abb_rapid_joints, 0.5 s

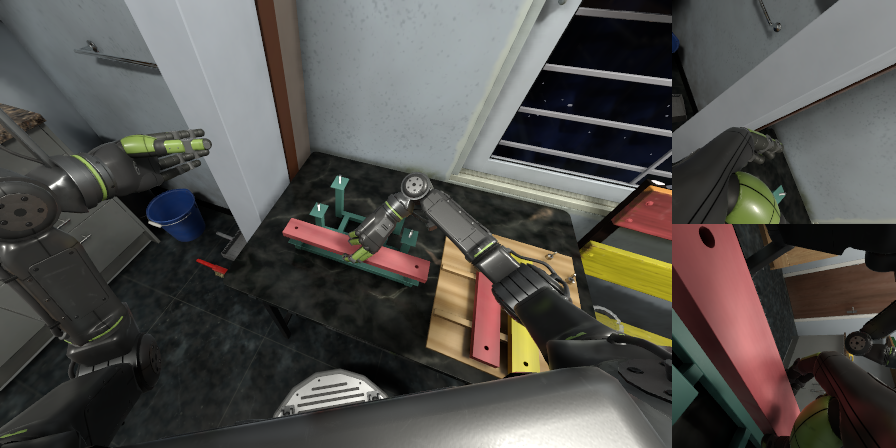R joints 36 30 -37 79 95 -89 -137, 456 -109 95, 32 55 -77, -87 50 0, 49, tips 15 18 124, 24 82 126, 7 83 125, -10 43 55, -22 42 51. L joints 29 18 9 133 50 -91 101, 476 155 433, 36 -93 -11, -84 -37 40, 96, tips 15 12 123, 21 -106 124, 4 -106 125, -13 -107 122, -28 -104 102. Torso joints 454. Base. Head -8 52. Camera 98 -11 666, 61 -9 -79, -14 -99 0
T_ROB_R: MoveAbsJ [35.7,30.4,-36.9,79.4,94.8,-89.3,-137.1], vmax, fine, tool0;
T_ROB_R: g_MoveTo 49.5;
T_ROB_R: Set_thumb [15.4,17.9,124.5];
T_ROB_R: Set_index [23.7,82.2,125.5];
T_ROB_R: Set_middle [6.9,82.5,125.3];
T_ROB_R: Set_ring [-10.0,43.3,55.5];
T_ROB_R: Set_little [-21.9,41.8,50.7];
T_ROB_L: MoveAbsJ [29.3,17.6,9.0,133.0,50.4,-91.4,100.9], vmax, fine, tool0;
T_ROB_L: g_MoveTo 96.0;
T_ROB_L: Set_thumb [15.0,12.0,123.1];
T_ROB_L: Set_index [21.1,-105.6,124.2];
T_ROB_L: Set_middle [4.0,-106.2,125.3];
T_ROB_L: Set_ring [-12.6,-106.9,121.5];
T_ROB_L: Set_little [-28.1,-104.4,102.2];
Set_torso [454.4];
Set_base [0.0,0.0,0.0];
Set_head [-8.1,52.0];

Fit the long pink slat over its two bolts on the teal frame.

T_ROB_R: MoveAbsJ [35.0,29.9,-37.2,77.8,94.2,-88.7,-139.0], vmax, fine, tool0;
T_ROB_R: g_MoveTo 34.8;
T_ROB_R: Set_thumb [19.4,58.5,110.3];
T_ROB_R: Set_index [21.6,59.5,121.6];
T_ROB_R: Set_middle [6.1,59.7,119.4];
T_ROB_R: Set_ring [-10.1,43.6,55.3];
T_ROB_R: Set_little [-21.5,41.8,50.7];
Set_base [-0.2,0.0,0.0];
